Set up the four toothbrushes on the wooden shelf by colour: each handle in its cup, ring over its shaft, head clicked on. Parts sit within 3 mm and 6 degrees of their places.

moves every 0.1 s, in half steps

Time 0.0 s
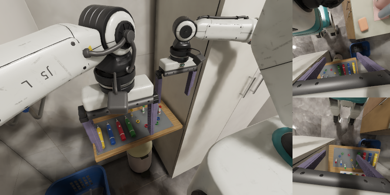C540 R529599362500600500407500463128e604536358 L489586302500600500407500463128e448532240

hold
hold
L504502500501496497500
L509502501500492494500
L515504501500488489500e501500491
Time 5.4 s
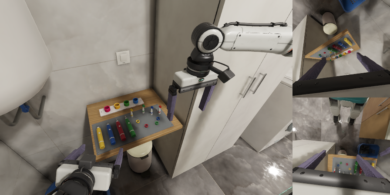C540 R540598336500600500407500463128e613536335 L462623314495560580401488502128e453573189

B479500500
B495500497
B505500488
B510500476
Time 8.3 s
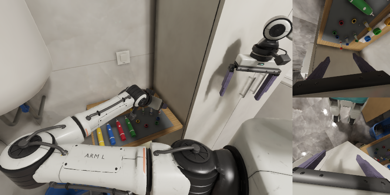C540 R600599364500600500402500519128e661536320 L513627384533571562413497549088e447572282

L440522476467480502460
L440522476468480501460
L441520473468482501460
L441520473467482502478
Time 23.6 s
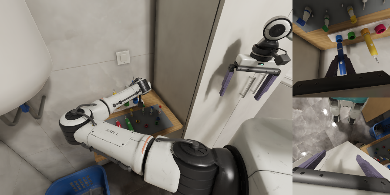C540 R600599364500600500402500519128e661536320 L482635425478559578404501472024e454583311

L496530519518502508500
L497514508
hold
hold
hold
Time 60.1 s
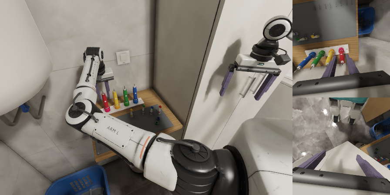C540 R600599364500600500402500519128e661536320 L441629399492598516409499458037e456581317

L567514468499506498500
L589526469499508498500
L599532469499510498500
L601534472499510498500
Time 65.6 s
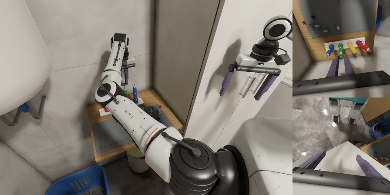C540 R600599364500600500402500519128e661536320 L466621420492598516409500458020e472577338

L500534500
L500534500
L498528501
L500524500
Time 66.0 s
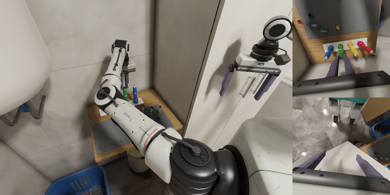C540 R600599364500600500402500519128e661536320 L466628420492599516409500458020e471581337

L500518500
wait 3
L500502500500500500517
hold
hold
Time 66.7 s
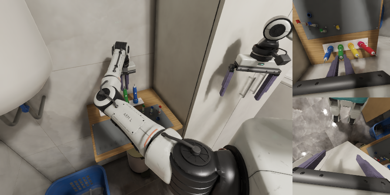C540 R600599364500600500402500519128e661536320 L466630420492598516409500458020e471582336

hold
hold
hold
L505498492
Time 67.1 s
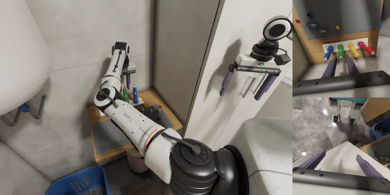C540 R600599364500600500402500519128e661536320 L466630420492598516409500458037e471582336

L513494474
L523486455
L531480441
L546484435
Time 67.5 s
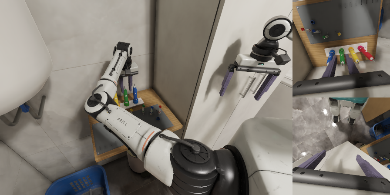C540 R600599364500600500402500519128e661536320 L471627411492598516409500458037e464582329

L565492435
L577508439
L585524448
L589538458e499508498
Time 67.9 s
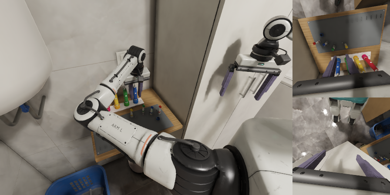C540 R600599364500600500402500519128e661536320 L487629397492598517409499458037e460584322

L588548467e508512510
L584554474e512516515
L581562478e519524521
L575568482e520530520
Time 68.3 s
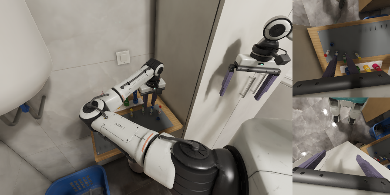C540 R600599364500600500402500519128e661536320 L506641391492598516409499458037e462588325

L566572488e522532519
L550566492e518528514
L530554495e512520508
L513534499
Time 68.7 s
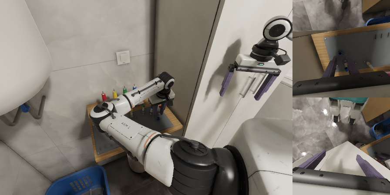C540 R600599364500600500402500519128e661536320 L517655389492598516409499458037e466594329

L504514500
hold
hold
hold
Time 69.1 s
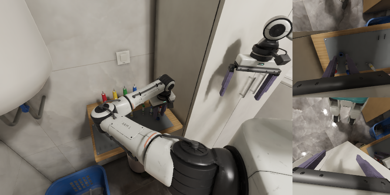C540 R600599364500600500402500519128e661536320 L518657389492598516409500458037e467594329

L498510501
L498522501
L499526498
L502522499
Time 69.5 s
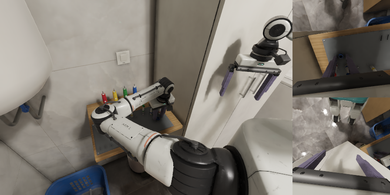C540 R600599364500600500402500519128e661536320 L518661389493598516409500458037e467595329

L500512500
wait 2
L500500500
L500500500500500500478
hold
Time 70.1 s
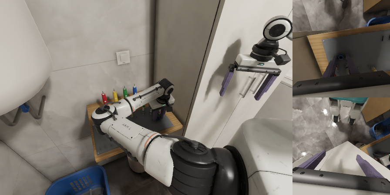C540 R600599364500600500402500519128e661536320 L518662389493598516409500458037e467596328

hold
hold
hold
hold
L500496500500500500492
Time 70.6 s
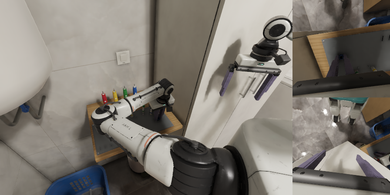C540 R600599364500600500402500519128e661536320 L518662389492598516409500458020e467596328

L501480502
L499458503
L487436505
L476418509
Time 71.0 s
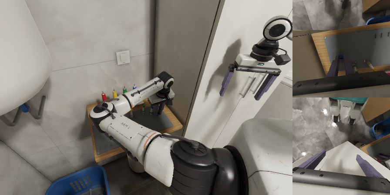C540 R600599364500600500402500519128e661536320 L516651390493598516409500458020e466593329

L464414518
L452416527
L447424535
L441432542
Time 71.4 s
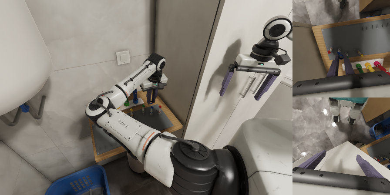C540 R600599364500600500402500519128e661536320 L505633397493599516409500458020e465587329

L440440551
L438448558
L437458566e520474525
L440468574
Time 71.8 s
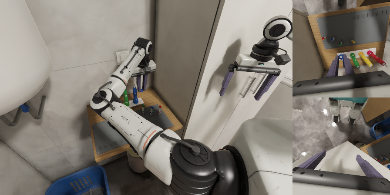C540 R600599364500600500402500519128e661536320 L491622410493599515409500458020e468582334

L444478579
L451490579
L462498564
L477502545
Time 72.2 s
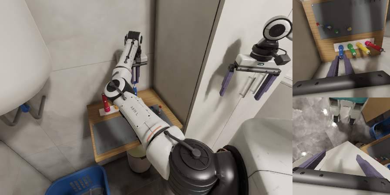C540 R600599364500600500402500519128e661536320 L482620424494599515409500458020e479577343

L488500526
hold
hold
hold
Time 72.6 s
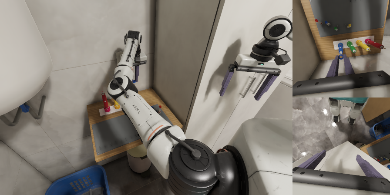C540 R600599364500600500402500519128e661536320 L481620427493598516409500458020e481576345

L500502500
hold
hold
L500502500
hold
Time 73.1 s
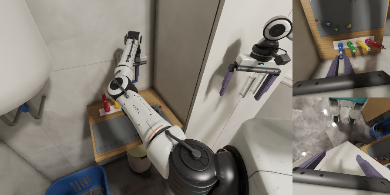C540 R600599364500600500402500519128e661536320 L481620427493598516409500458020e481576344

hold
hold
L500516500
L500532500
L500534500
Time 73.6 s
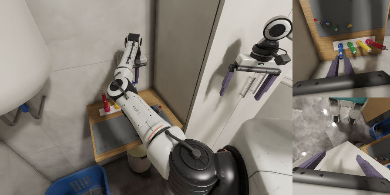C540 R600599364500600500402500519128e661536320 L481624426492598516409500458020e480578344

L500530500
L502526499
L502522499
L500512500
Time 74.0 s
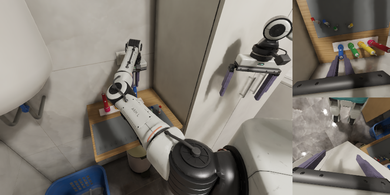C540 R600599364500600500402500519128e661536320 L481630426492598516409500458020e479581343

hold
L500504500
hold
L500504500500500500514
hold
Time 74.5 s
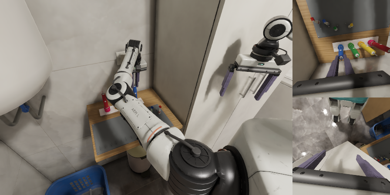C540 R600599364500600500402500519128e661536320 L481630426492598516409500458021e479581343

hold
hold
L501498497
L508494482
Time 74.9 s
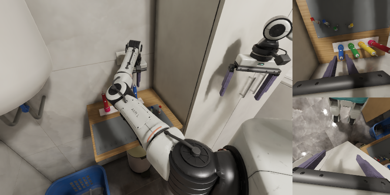C540 R600599364500600500402500519128e661536320 L482630426492598516409500458034e479582343

L514494465500498500500
L515496449500496500500
L508502437499492498500
L495518425499486498500e445510444
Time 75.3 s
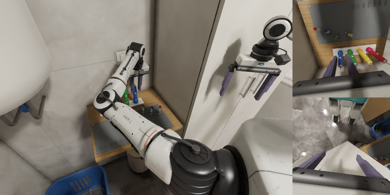C540 R600599364500600500402500519128e661536320 L484630414492598516412500453034e470584335

L481534417497480499500e440502431
L475544417497480499500e442498426
L474548424497482499500e452498430
L479544444497484499500e467498446
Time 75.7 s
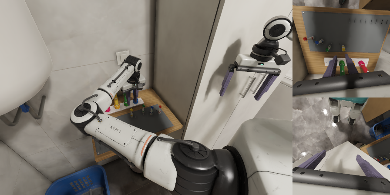C540 R600599364500600500402500519128e661536320 L479640396489598514419500441034e458584320

L487532466499488498500e481496467
L494518485e492500484
hold
hold
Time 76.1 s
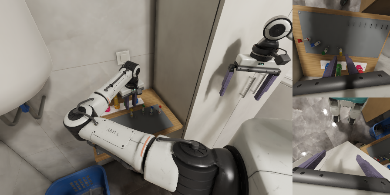C540 R600599364500600500402500519128e661536320 L477643393490598514422500438034e455584315

hold
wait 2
L500520500
L501540502
L498558501
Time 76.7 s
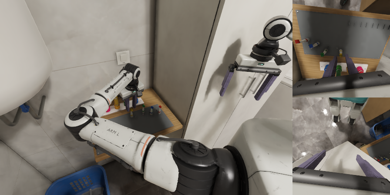C540 R600599364500600500402500519128e661536320 L477647393490599513421500438034e455585315

L498566501
L500558500
L500542500
L500522500
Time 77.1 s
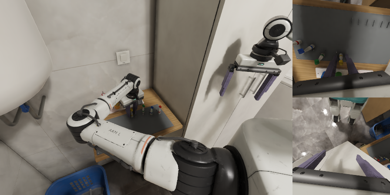C540 R600599364500600500402500519128e661536320 L477660394490599513422500438034e456588315

hold
hold
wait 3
L500498500
hold
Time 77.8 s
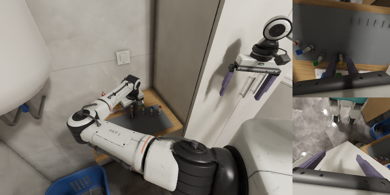C540 R600599364500600500402500519128e661536320 L477660393490599514421500438034e456588315

hold
hold
L500500500501500502466
hold
L500500500
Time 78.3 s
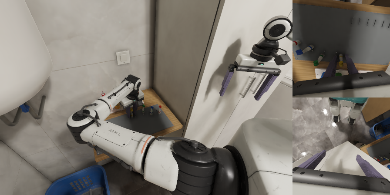C540 R600599364500600500402500519128e661536320 L477660394489598514421500438034e456588315

hold
hold
hold
L500488500499502498500
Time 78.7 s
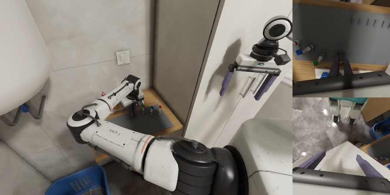C540 R600599364500600500402500519128e661536320 L477660394489598514421500438014e456588315

L498468501
L486444508500504500500
L472424517500508500500
L462414523500512500500
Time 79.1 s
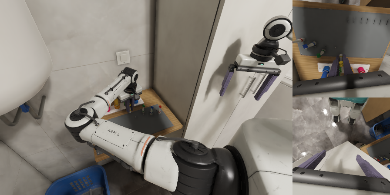C540 R600599364500600500402500519128e661536320 L474649395490598514419500441014e455585315

L455412528499514503500
L450414532499512503500
L447416535500512500500
L447422540500512500500
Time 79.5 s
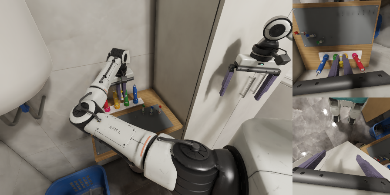C540 R600599364500600500402500519128e661536320 L463629402492599515414500450014e458583321

L444428543501512502500
L452444542501510504500
L464468539501506504500
L476488528501504504500
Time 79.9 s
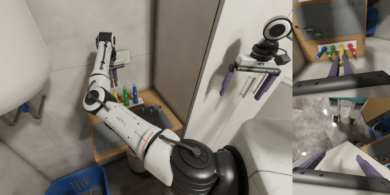C540 R600599364500600500402500519128e661536320 L453617411493599515410500456014e466577331

hold
hold
hold
hold
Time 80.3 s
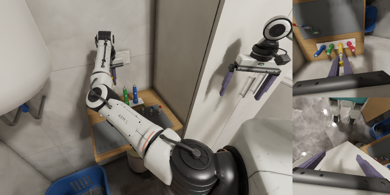C540 R600599364500600500402500519128e661536320 L452617412492598516410499457014e467577332

hold
hold
hold
L500502500
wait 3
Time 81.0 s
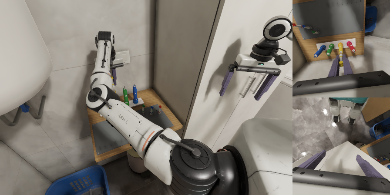C540 R600599364500600500402500519128e661536320 L452617412492598516410500457014e467577332

L499508503
L499516503501500497500
L500520500
L500520500
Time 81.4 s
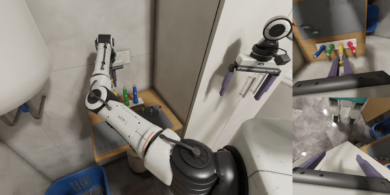C540 R600599364500600500402500519128e661536320 L452620413493598516410501457014e466578332

L500522500e493502492
L500524500
L497524499
L498530501
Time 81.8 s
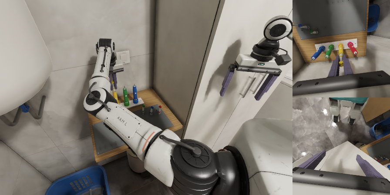C540 R600599364500600500402500519128e661536320 L452624413493598517410501457014e465579330

L498526501
L496528500
L494530500
hold
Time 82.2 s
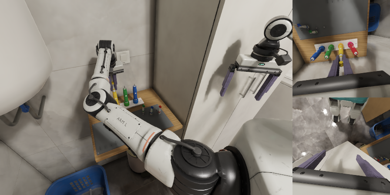C540 R600599364500600500402500519128e661536320 L451625413493598517410501457014e465580330

L497516499
L500510500
L500506500
L500504500
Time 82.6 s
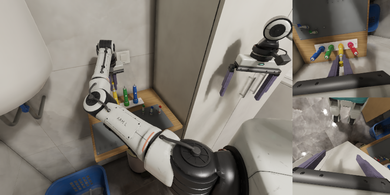C540 R600599364500600500402500519128e661536320 L452625413493598516410501457014e465580330

L499502498
hold
hold
L500502500500500500517
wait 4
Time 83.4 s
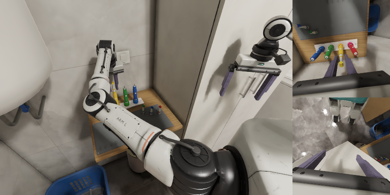C540 R600599364500600500402500519128e661536320 L451626413493598516410501457031e465580330

hold
L501498497
L508498482
L518498463
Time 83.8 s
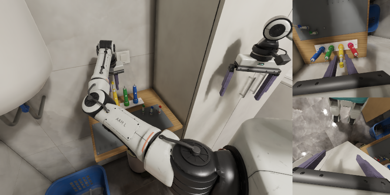C540 R600599364500600500402500519128e661536320 L452625411493598517410501457031e463580328

L531500458
L544506464498498501500
L567518474498496501500
L588530484499496498500
